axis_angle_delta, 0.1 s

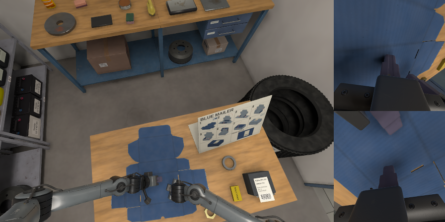R 132 -38 40, -3 9 -100, 98 -21 -4, 0. L 168 42 18, 12 -56 -82, 18 -80 57, 0. Base. Camera 216 6 997, 36 4 -93, 11 -99 0

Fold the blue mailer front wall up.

right position: -5.0 -0.2 -0.2; rotation: -0.17 -0.14 0.98 8.2
left position: -0.1 0.1 -0.3; rotation: 0.99 -0.15 0.06 0.2; gripper: 0.0
